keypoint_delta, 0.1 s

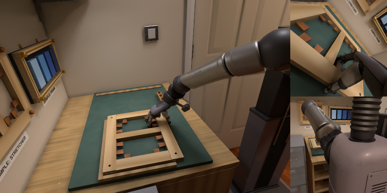R 24 423 535, 1 100 0, -100 1 1, 70, tips 8 -5 104, 21 83 106, 5 71 104, -8 34 50. Base. Camera 449, -4 46 88, 100 8 0

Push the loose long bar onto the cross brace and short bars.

R506501499495500504504499501t500499500i500502499m500501500r500500500 B500500500
